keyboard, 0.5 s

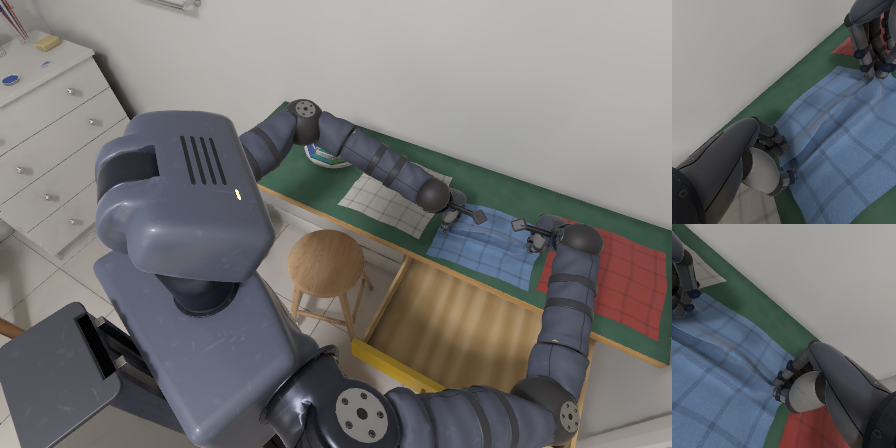R 446 778 503, -3 100 8, 39 -6 92, 0, tips 15 35 124, 21 48 125, 4 46 125, -13 47 122, -28 49 109. L 262 785 583, 6 100 -3, -62 2 -79, 26, tips 15 -26 124, 21 -67 125, 4 -68 125, -12 -68 121, -28 -69 109. Base. Camera 1643, -4 80 60, 100 5 0

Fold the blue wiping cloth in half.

L> d1 r1 w5 k2 j1 index 0 -1 0
